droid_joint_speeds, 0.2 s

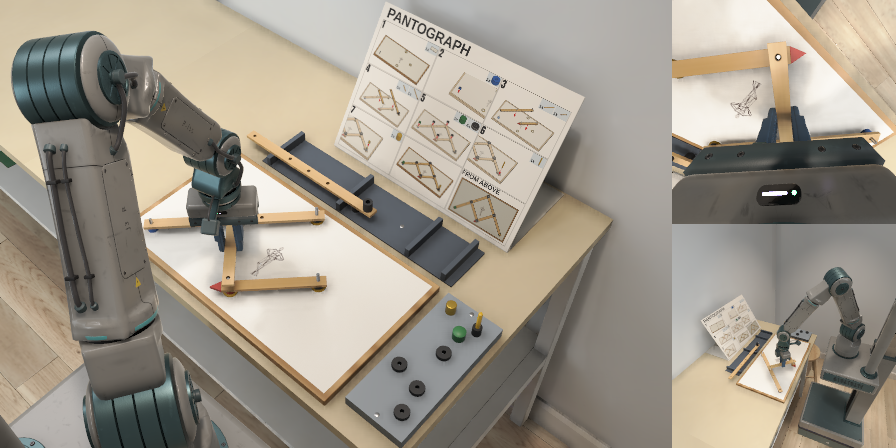R joints -57 30 -26 124 25 31 150, 399 236 855, 1 0 -100, -68 74 0, 19. Torso joints 497. Camera -96 -452 1853, 49 44 -76, 65 -76 -2

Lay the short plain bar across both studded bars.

[0.04, 0.06, 0.05, 0.00, 0.05, -0.06, -0.04, 0.92, 0.000]
